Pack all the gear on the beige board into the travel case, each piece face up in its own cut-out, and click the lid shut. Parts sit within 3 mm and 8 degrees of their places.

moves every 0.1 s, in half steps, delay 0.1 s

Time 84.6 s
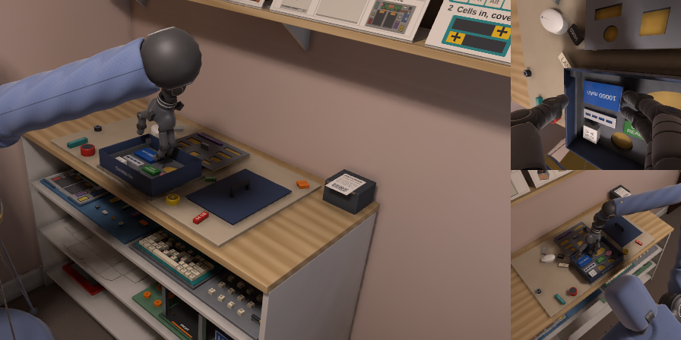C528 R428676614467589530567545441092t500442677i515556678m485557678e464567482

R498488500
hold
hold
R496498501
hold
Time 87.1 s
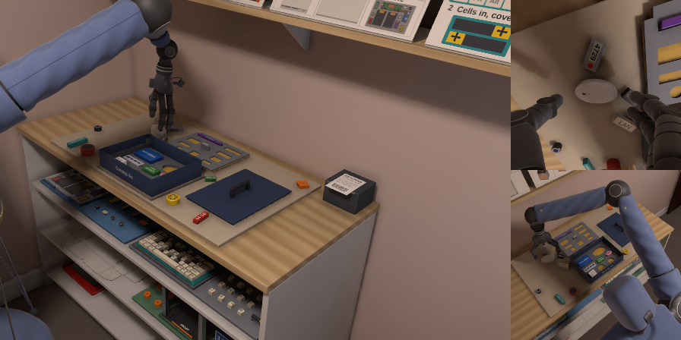C528 R424680675488599493550500413113t500432677i515567679m485567678e436561573

hold
hold
hold
R498504500t500508500i500497500m500496500
R500510502t500509500i500496500m500495500
R500516502t500507500
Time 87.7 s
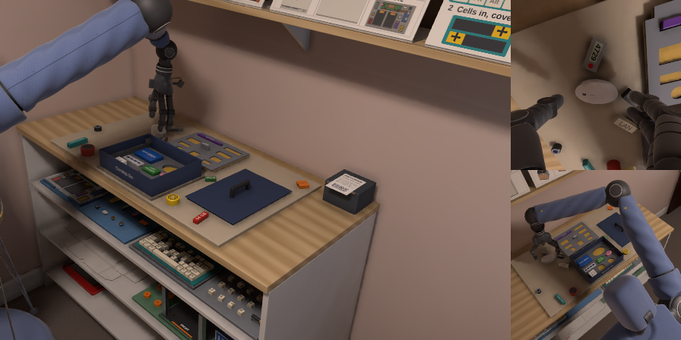C528 R424681675488599493550500413108t500435677i515566678m485566678e436562574

R500520502500500502500t500501500i500496500m500495500
R500524502i500496500m500495500
R500524502i500496500m500495500
R498518500t500501500i500496500m500495500
R496512499t500503500i500496500m500495500
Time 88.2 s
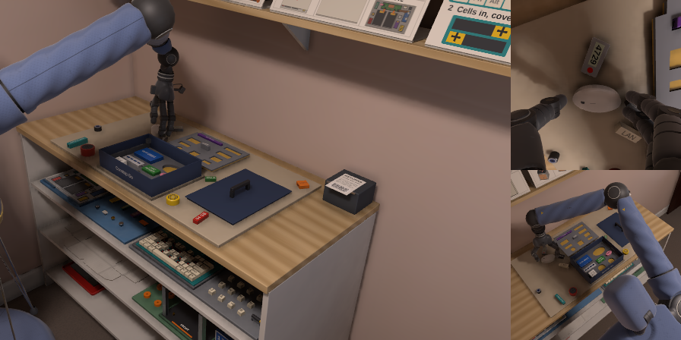C528 R424687675487599493550500413098t500439677i515560678m485559678e438566575

Ri500496500m500494501
R496508501t500503500i500496500m500494501
Rt500503500i500496500m500494501
Rt500503500i500496500m500495500
Rt500503500i500495500m500501500
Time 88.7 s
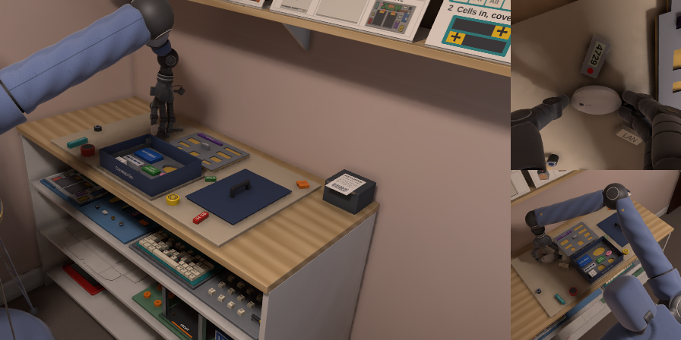C528 R424688676488599492550499413087t500443677i515555678m485550678e437566576

Rt500503500i500495500
Rt500499500i500495500
Rt500499500i500495500
Ri500495500
Ri500500499
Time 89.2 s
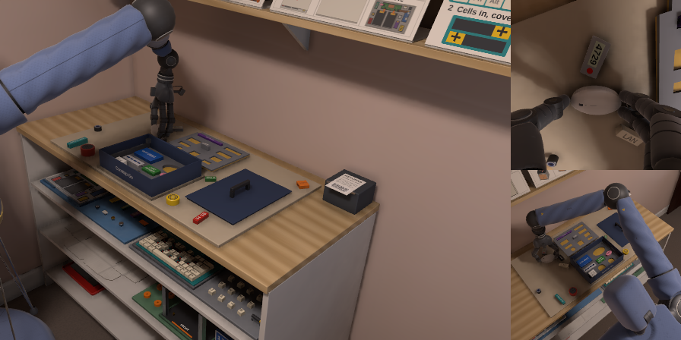C528 R424689675488599493550500413084t500443677i515549678m485550678e438567575

Rt500507500i500496499m500495500
Rt500514499i500492499m500490499
R498498500t500518499i500488499m500487499
Ri500488499
Rt500518498i500486498m500486498
R498496500
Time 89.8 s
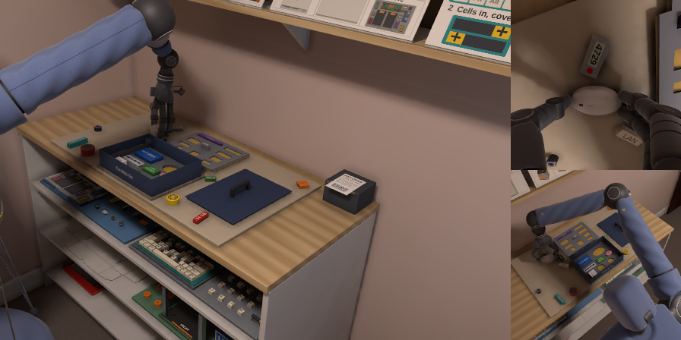C528 R424689675487599493550500413078t500447677i515547678m485548678e438567575

R498488500500502500500m500486499
R498476498500504500500
R500460488500512500500
R504450474500524500500
R513450457502542500500
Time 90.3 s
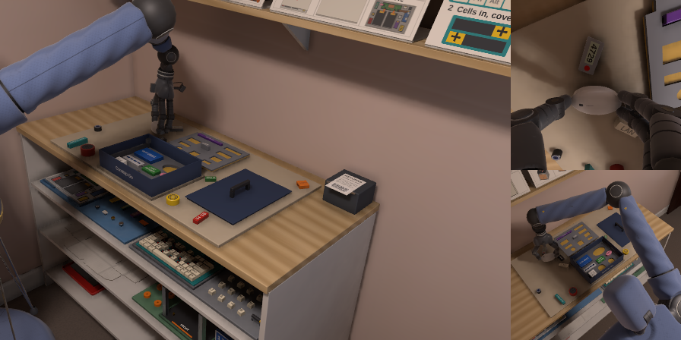C528 R425683674487599494544500410078t500447677i515546678m485548678e439565573

R517456444504556501500
R521462432504566501500
R519466428504572501500
R520468426504576501500e556514389
R520468426504574501500e547510394
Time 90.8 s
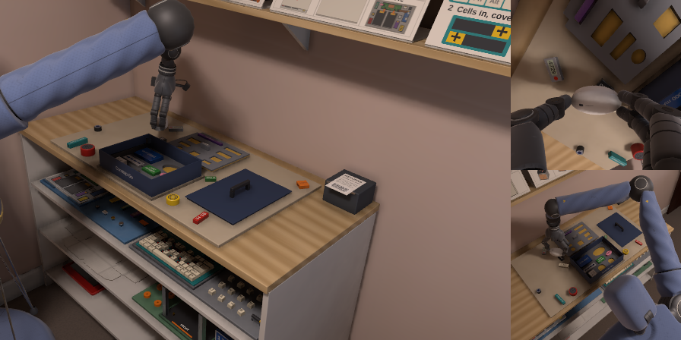C528 R430673658487599506489505401078t500447677i515546678m485548678e453565548

R519474428504572499500e540512401
R519482428502574498500e534516408
R519490428502574498500e527516417
R520494426502574498500e520512422
R517496428501574496500e506488432
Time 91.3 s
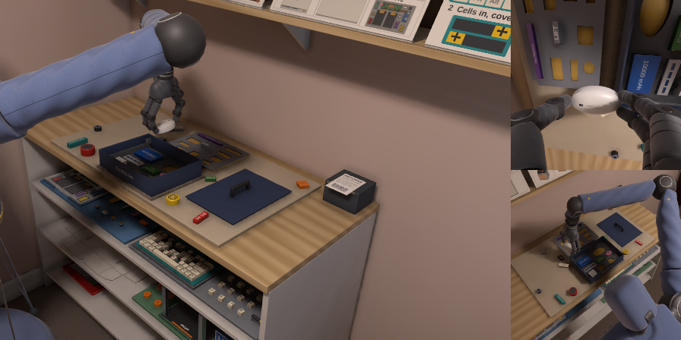C528 R436669638497599517429509430078t500447677i515546678m485548678e463568522

R517498428501574496500e495470441
R517496430501574496500e492468448
R517498428501574496500e485458455
R519498428499574496500e481456465
R519498430499574496500e474444474
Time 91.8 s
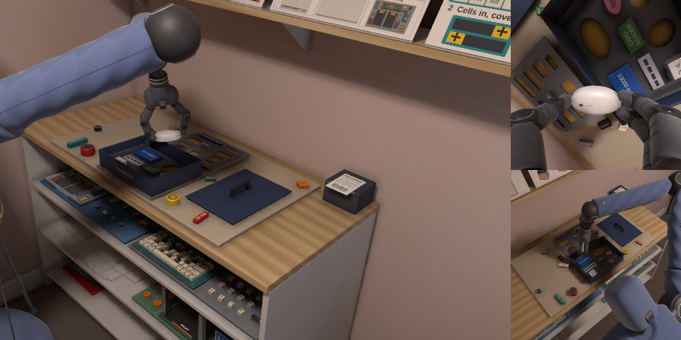C528 R441669619512598516401513490078t500447677i515546678m485548678e462560506

R519500430497574495500e478458482
R519502432497574495500e478460488
R516518438497566495500e480468497
R514528446497556495500e491486505
R510542461496542497500e506512511
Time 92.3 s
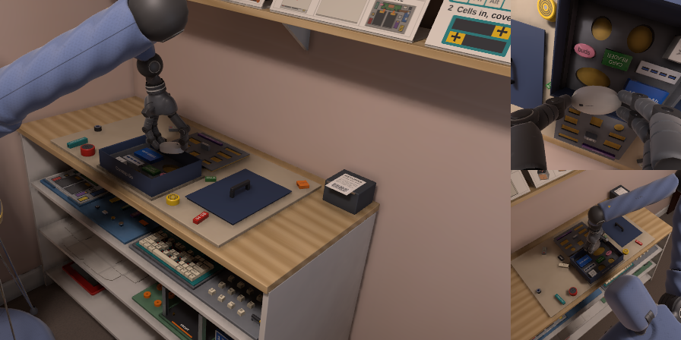C528 R447672601522597504416517551078t500447677i515546678m485548678e455549501

R506548477498526500500e514526514
R502538490498512500500
R498520498
R496506499
hold
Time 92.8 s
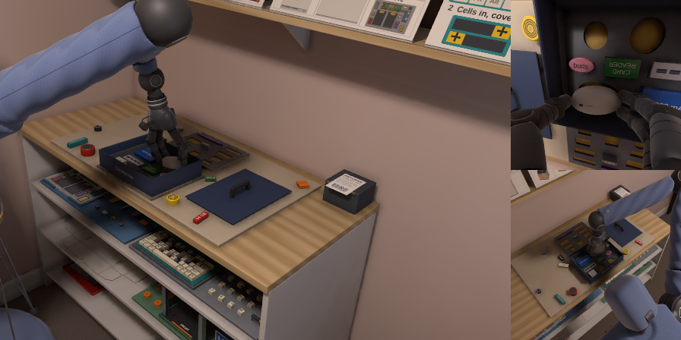C528 R448681596523597499426518564078t500447677i515546678m485548678e457552504

hold
hold
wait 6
R498498502500502500500
R498502502
R498504502500502500500
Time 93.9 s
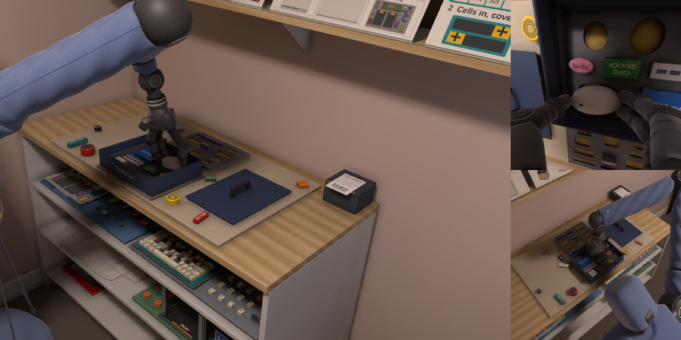C528 R448681596523597499426518565078t500447677i515546678m485548678e457552504

R498504502
R498504502
hold
R498502500
hold
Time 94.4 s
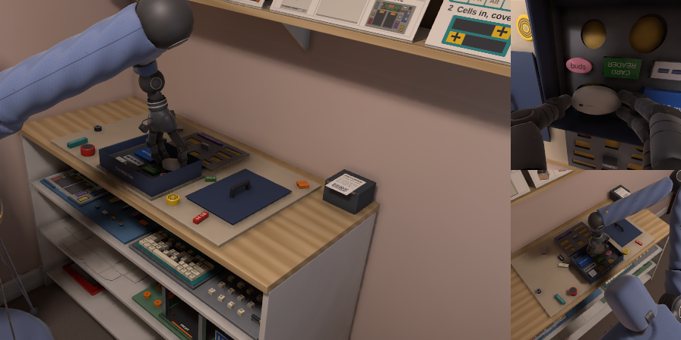C528 R448683597522597499426518565078t500447677i515546678m485548678e458553505

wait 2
Rt500513499i500490499m500490499
Rt500504500i500496500m500497500
Rt500499500i500501500m500501500
Rt500498500i500502500m500502500
Rt500497500i500503500m500503500
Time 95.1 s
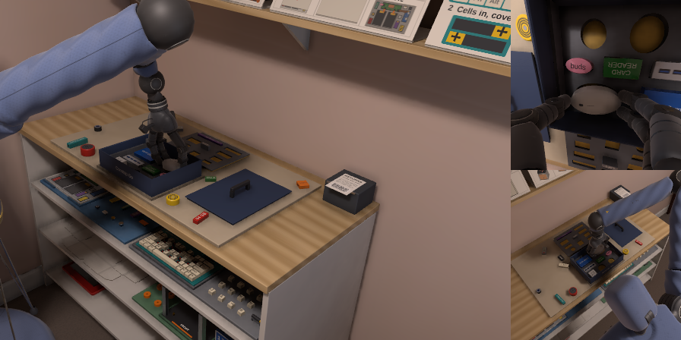C528 R448683597522597499426518565080t500445677i515548678m485549678e458553505

Rt500496500i500508500m500506500
Rt500498500m500506500
hold
Rt500501500
hold
hold
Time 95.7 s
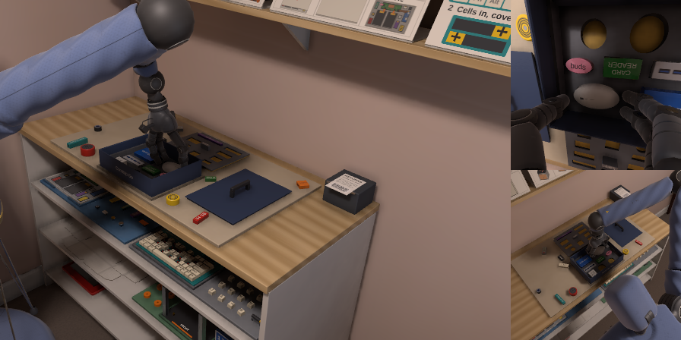C528 R448683597522597499426518565090t500443677i515555678m485555678e458553505

hold
R496486499
R496474499
R496468501
R498470502
R498480502
hold
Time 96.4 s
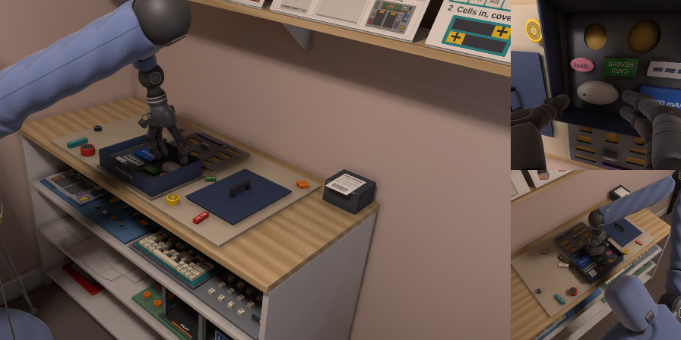C528 R448678597523597499426518565090t500443677i515555678m485555678e457551503

R498498500500502500500
hold
hold
R496490497500498500500t500504500i500496500m500496500
R499482492500494500500t500512500i500488500m500488500
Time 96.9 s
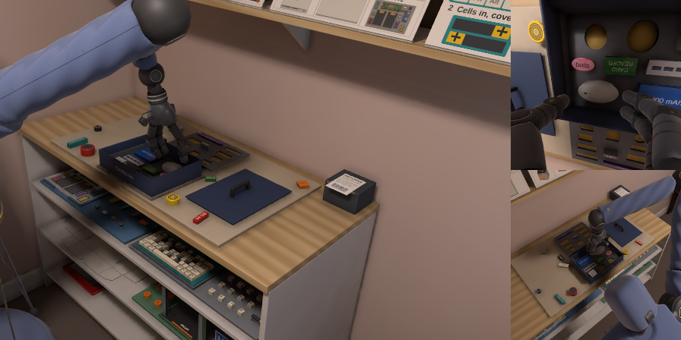C528 R448677596522597499427518566090t500443677i515555678m485555678e457551502

R502476476500482502500t500512500i500488500e500496449
R507474455499470506500t500502500i500498500m500499500e501500417
R513476429498454510500t500507499i500494499m500494499e505516377
R516482411498440514500t500502500i500498500m500498500e504530355
R517488401496434516500t500510499i500493500m500492500e498536354
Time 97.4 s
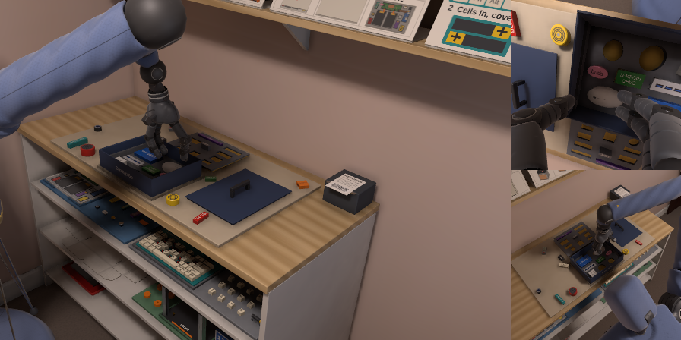C528 R450672587518598503414515548071t500453677i515546678m485547678e456550486

R520488400494432513500t500501500i500499500m500499500e492536367
R517492403490432513500t500499500e491534389
R514496409488434510500i500501500m500501500e489530411
R512506425489446508500e493526440
R509516445491460505500e496520461
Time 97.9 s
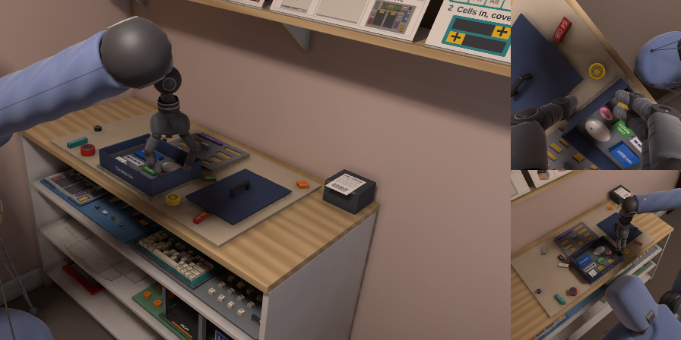C528 R454671562503600504401504489063t500457676i515542678m485542678e454559453

R505532466493476503500e504520484
R500542486496490501500e512522502
R498534498
R498520500
R498506500500500498500
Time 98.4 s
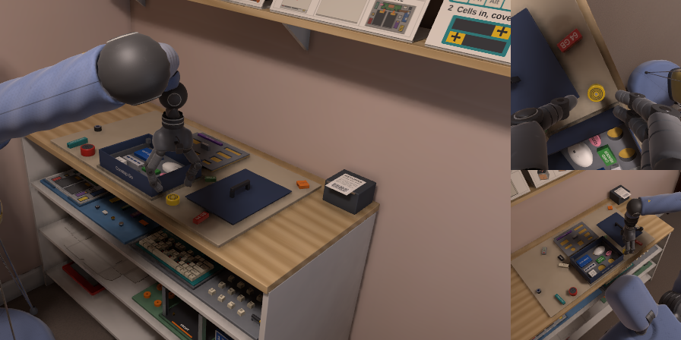C528 R456679553500600500405500469063t500456676i515542678m485542678e455563449

hold
hold
R498502500t500504500i500496500m500496500
R498508500t500505500i500495500m500495500
R498516500m500495500
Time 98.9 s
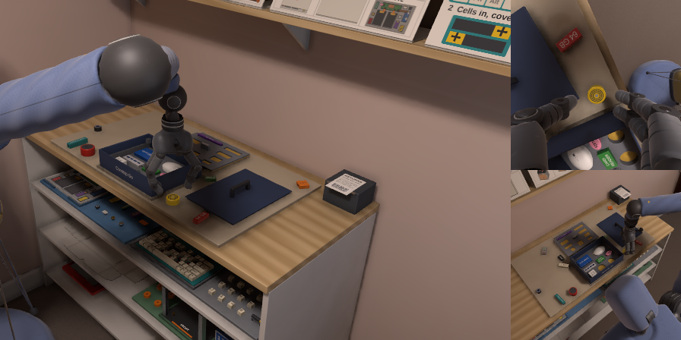C528 R456680553500600500405500469062t500457676i515542678m485542678e455564449

R498522500t500505500i500496500m500495500
R500526500t500505500i500496500m500495500
R498524500500500500500t500505500i500496500m500495500
R498518500t500505500i500496500m500495500
R498510500t500505500i500496500m500495500
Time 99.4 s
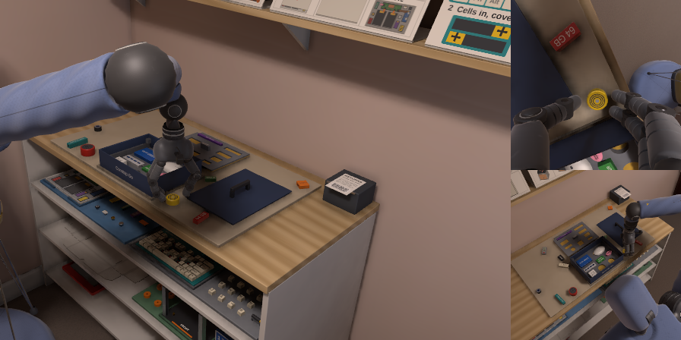C528 R456687553500600500405500469047t500465676i515535678m485534678e457568450

R498504502t500505500i500496500m500495500
Rt500505500i500496500m500495500
Rt500505500i500496500m500495500
Rt500504500i500496500m500495500
Rt500504500i500496500m500495500
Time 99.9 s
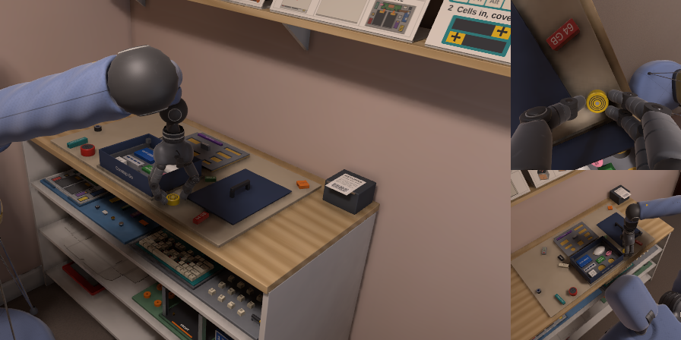C528 R456689553500600500405500469034t500472676i515529678m485527678e458569450

Rt500499500i500496500m500500499
Rt500499500i500496501m500501500
Ri500496501
Rt500501500i500501500
Rt500506498i500497498m500495498
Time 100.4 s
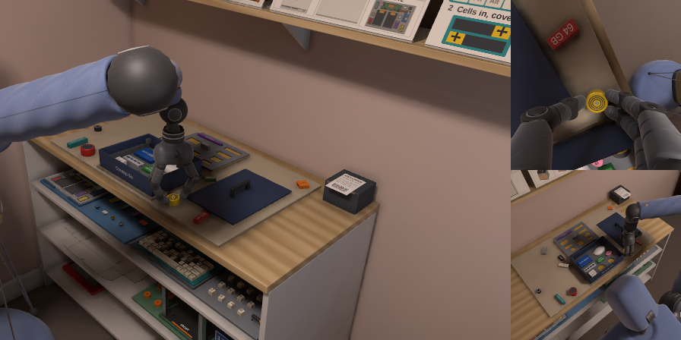C528 R456689553500600500405500469031t500472677i515524679m485527678e458569450

Rt500510497i500494497m500493498
Rt500507498i500495498m500494498
Rt500508498i500494499m500494499
Rt500509497i500493498m500493498
Rt500510497m500492498
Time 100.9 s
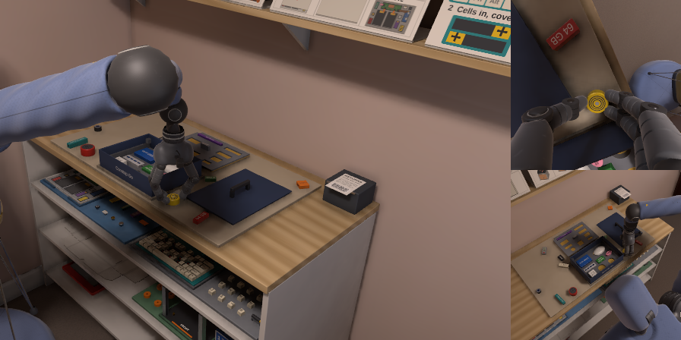C528 R456689553500600500405500469028t500474676i515524677m485526678e458569450

R498494500t500511497i500491498m500491498e496494499
R498484500e494492497
R496468499m500490497
R496450499t500511496i500491497
R495438503500504500500t500512496
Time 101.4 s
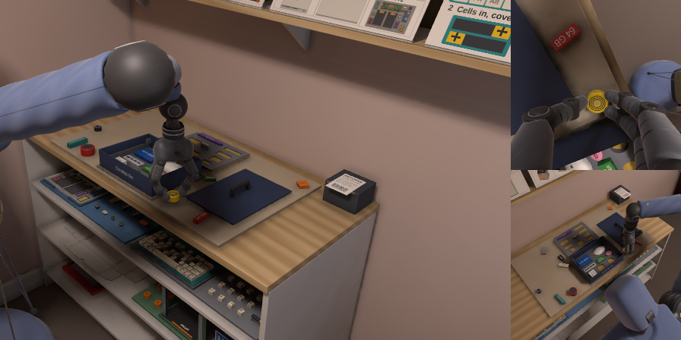C528 R456684553500600500405500469027t500475676i515523678m485525678e456567450

R488434510500512500500t500513496i500490497m500490497e484470500
R479438517498524498500t500514495i500489497m500488497
R465452531499542496500t500515495
R453470541499558496500
R446486546499568496500m500488496e505474557
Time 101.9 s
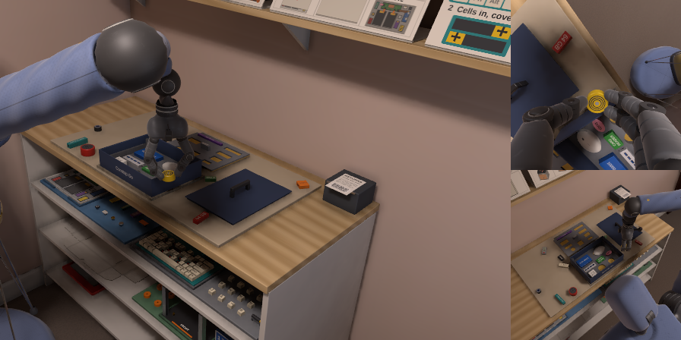C528 R451670558502600500400502492027t500475676i515523678m485525678e453558451

R444496548499570494500e506474566
R442504550499572494500e508478576
R444510548499570496500e510484580
R453522541499560496500e513494573
R465532531498544498500e513504561
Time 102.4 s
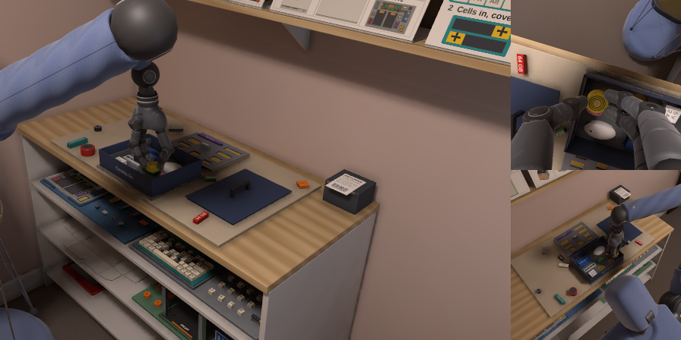C528 R438671570507600495415508552026t500475676i515523678m485525678e454551472

R477540517500526500500
R489544508502512500500
R494536501502504500500
R496522499
hold
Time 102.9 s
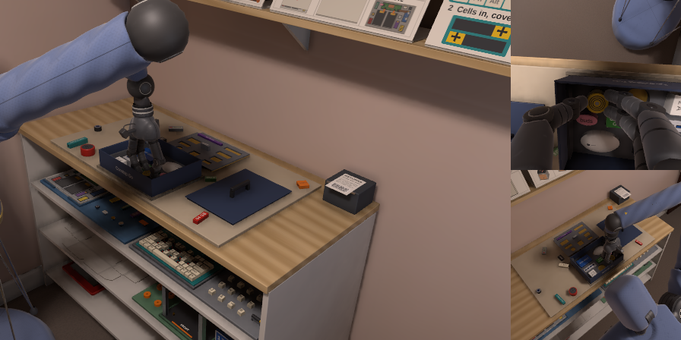C528 R434682573506600494426509566026t500475676i515523678m485525678e458554483

R498500502
hold
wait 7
R498500500
R496502501
R496504501
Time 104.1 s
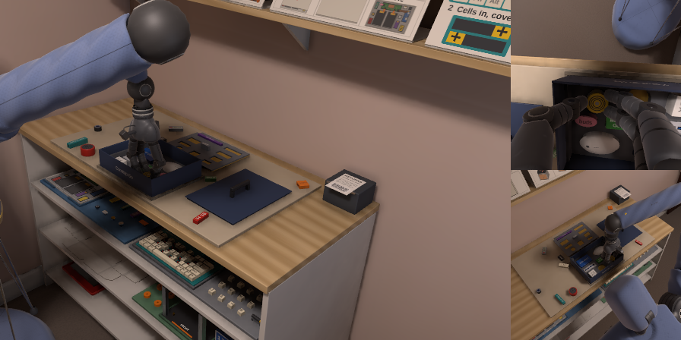C528 R434683573506600494425509566026t500475676i515523678m485525678e459555483

R498504502
R498506500
R498506500
R496504499
hold
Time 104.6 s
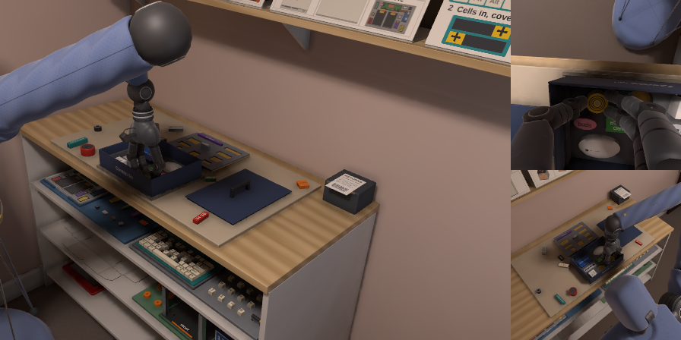C528 R434685574506600494425509566026t500475676i515523678m485525678e459556484

hold
R498498502
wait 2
Rt500508497i500494498m500493498
Rt500501500i500499500m500499500
Rt500499500i500501500m500501500
Rt500498500i500503500m500503500
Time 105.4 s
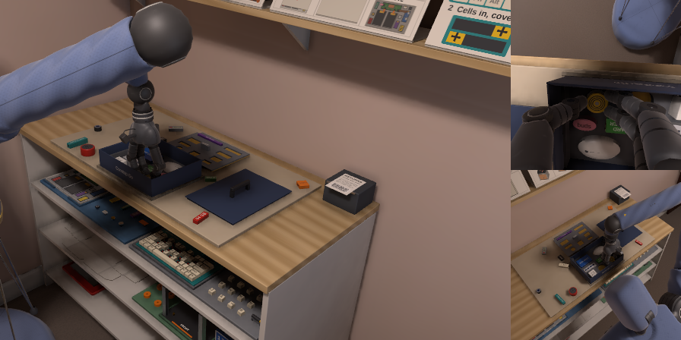C528 R434685574506600494425509566028t500474677i515524678m485526678e460557484

Rt500497500i500504500m500504500
Rt500495500i500506500m500505500
Rm500503500
hold
hold
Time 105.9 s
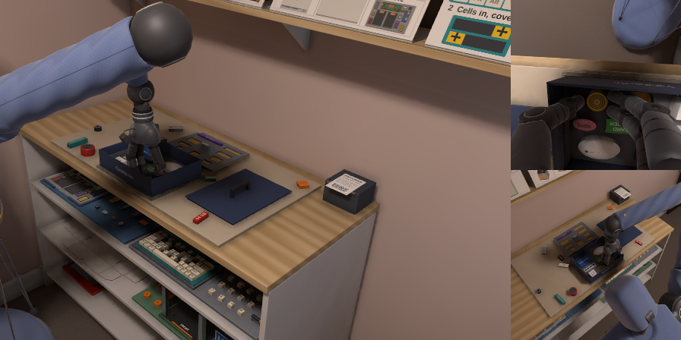C528 R434685574506600494425509566040t500468677i515530678m485531678e460557484

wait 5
R498484500
R498472500
R496466499e487482492
R496468499
R498480502
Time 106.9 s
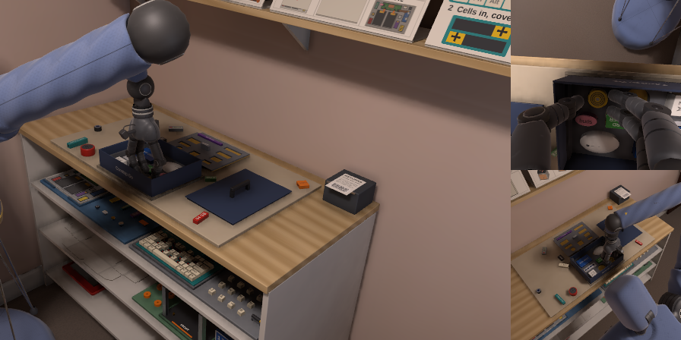C528 R434681573506600494425508566040t500468677i515531678m485531678e458554483

hold
hold
R498496500
hold
hold
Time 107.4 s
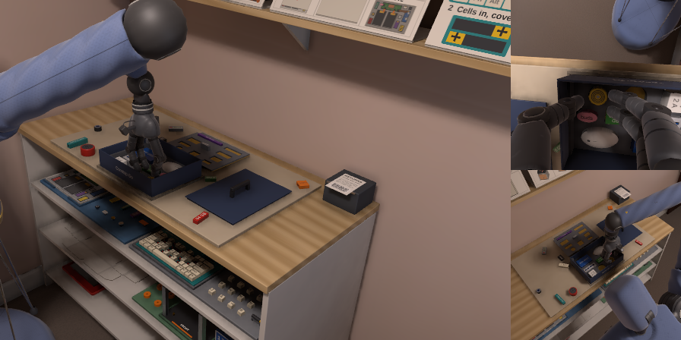C528 R434679574506600494425508566040t500468677i515531678m485531678e457553482

R493490503t500492500i500508500m500508500
R489482508t500484500i500516500m500516500
R475474520
R456468534
R433472552502500502500e489476557
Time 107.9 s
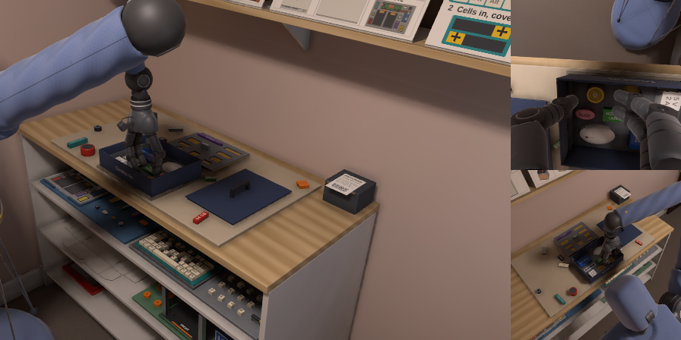C528 R432676575506600494425508566065t500455677i515543678m485543678e456551484

R415480566e488476577
R406486572502500502500e486480589
R401488576503500505500e484484593
R401492578e483488595
R401496576503500505500e481494596
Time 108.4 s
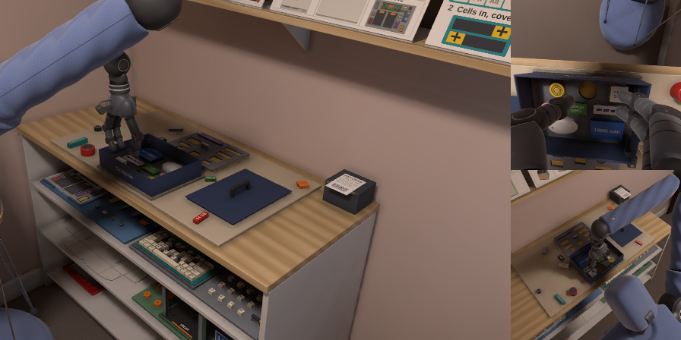C528 R411671592505600496425507566072t500452677i515546678m485546678e451543506

R401500576503502505500e479500598
R401502578505502505500e477502598
R403508576505500505500e477508598
R408514571e477514596
R426528559503500505500e481524586
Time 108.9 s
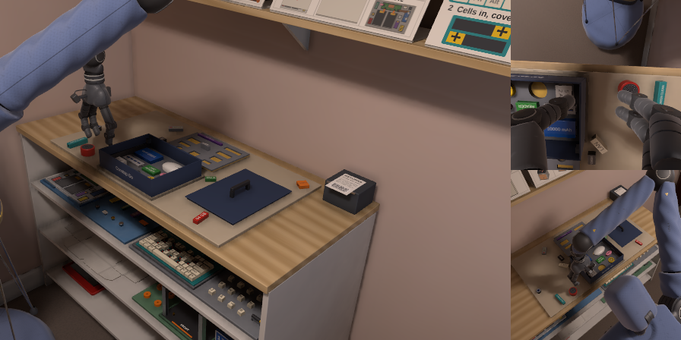C528 R386672613503600498426503567072t500452677i515546678m485546678e444541535

R445540544
R468538525
R484528512
R493512503
R496504499
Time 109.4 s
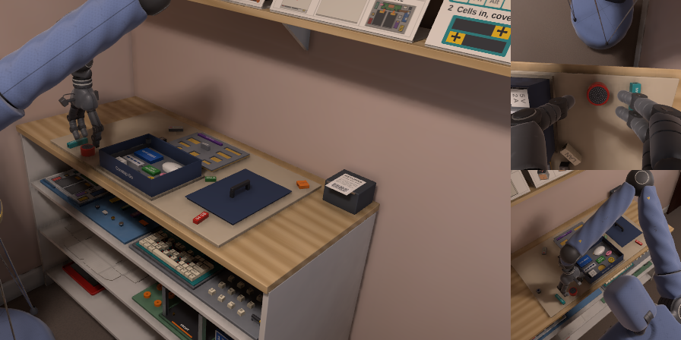C528 R373680623501600499426501567072t500452677i515546678m485546678e440546552

hold
hold
hold
R498502500t500505500i500495500m500495500
R496506499
R496512499502500500500t500505500i500495500m500495500
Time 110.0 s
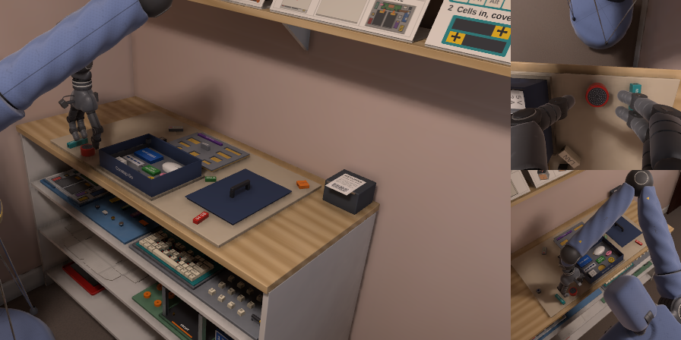C528 R373681623500600500426501567071t500453677i515546678m485546678e441547552

R496516499t500505500i500495500m500495500
R496520499t500505500i500495500m500495500
R496520501t500505500i500495500m500495500
R496516501t500505500i500495500m500495500
R498508500t500505500i500494500m500494500
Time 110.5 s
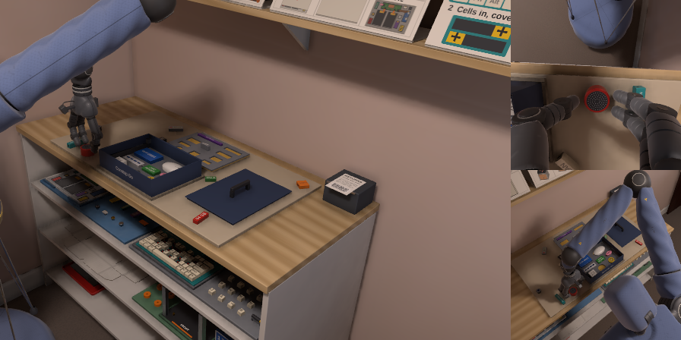C528 R373686623500600500426500567055t500461677i515538678m485538678e442551554

R498504500t500506500i500494500m500494500
R498500500t500506500i500494500m500494500
Rt500506500i500494500m500494500
Rt500501500i500499500m500499500
Rt500507498i500495498m500495498
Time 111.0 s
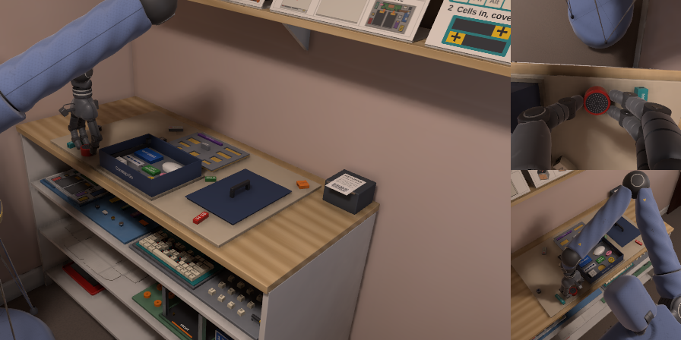C528 R373687623500600501426500567041t500468677i515531679m485531679e442552555

Rt500513496i500491497m500491497
Rt500517494i500487496m500487496
Rm500488497
R498496502t500516495i500487497
R498484500m500487497
R498470498e497480479
R507452493500498500500e500470462
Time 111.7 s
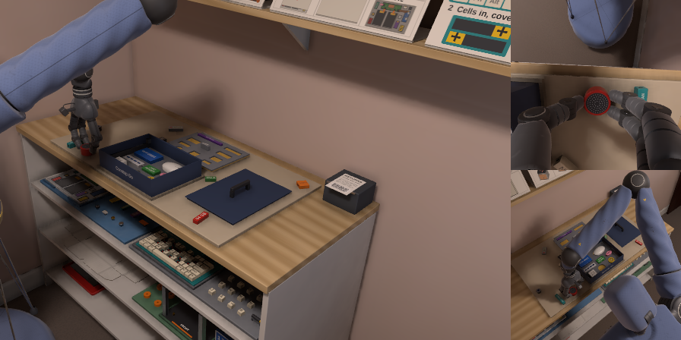C528 R373687623500600500426500567038t500470676i515531678m485530678e442551555

R519438483e505466444
R543432468e517466416
R562438451e526474395
R583454436e535486380
R592472429e537500376
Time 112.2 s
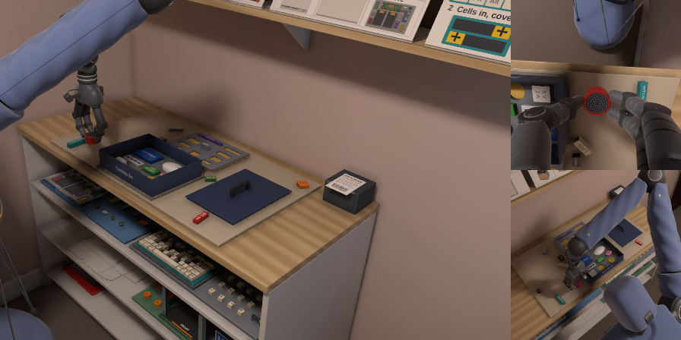C528 R381672616500600501425499566038t500469676i515531678m485530678e444543537

R594488428e537510378
R594496428e532518384
R594496428e528520385
R590500431e523522392
R573512445e521526418
